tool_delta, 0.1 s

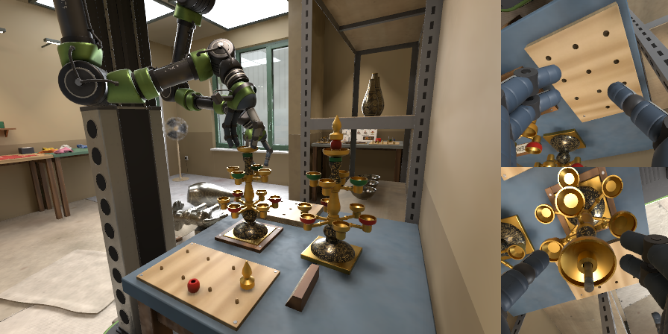R -22 57 648, 0 100 2, -69 -1 73, 62, tips 0 -40 145, 12 39 147, -12 39 147. L 30 165 911, 10 98 -18, 88 0 48, 40, tips 0 29 145, 12 -28 147, -12 -28 146. Base. Camera 333, -1 19 98, 100 3 0

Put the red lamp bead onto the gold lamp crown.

R543489529500500505502t500500500i500501500m500500500 L500499500500500500501i500500500m500500500 B500500500
